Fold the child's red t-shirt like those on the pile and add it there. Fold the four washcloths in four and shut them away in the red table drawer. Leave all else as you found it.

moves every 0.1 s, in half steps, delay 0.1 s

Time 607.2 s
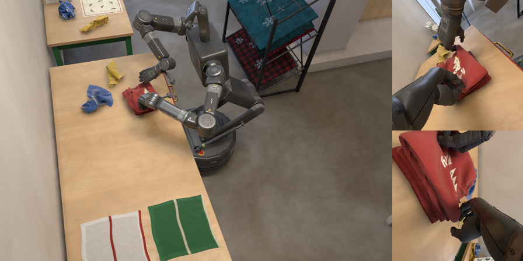C552 R445878644477579556417515446024t515528624i521567625m504566625r487567622l472569609e437807693 L450885592495599510546511412000t518449620i529444625m505446624r488449621l473447610e529846531

R495464503472492491500
R492472502474488487500i499502500m500502500l500502500
R488478503478482485500i499501501r500501500
R484480500479480484500t500499501i499502501m500502501r500501500
R480482498478478483500m500502501r500501500l500501500
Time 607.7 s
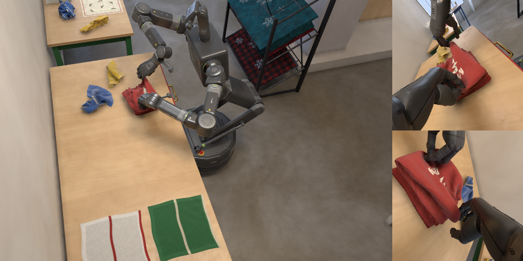C552 R442872643481591536426511434028t515526624i521570626m504568625r487569622l472571609e433807711 L450885592495599510546511412000t518449620i529444625m505446624r488449621l473447610e529846531

R475482496478478483500t500498501i500501500m500503501r500501500l500501500
R470484497478478483500t500499500m500502500r500501500l500501500
R467486496479480484500t500499500m500503500r500502500l500502500
R464488493478480483500i500500499
R458490492477478484500t500499500i500500499
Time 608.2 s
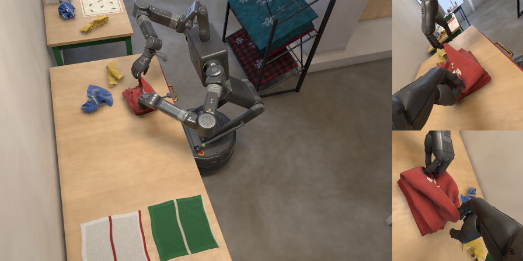C552 R435869641490598517440508420032t515524625i521571626m504572626r487571622l472573609e432814729 L450885593495599510546511412000t518449620i529444625m505446624r488449621l473447610e529846531

R454490492477478484500e503534554
R458494495480482486500t500498500i500501500r500501500l500501500
R466494494484486488500i500501500m500499500
R479496496489490493500
R490498499
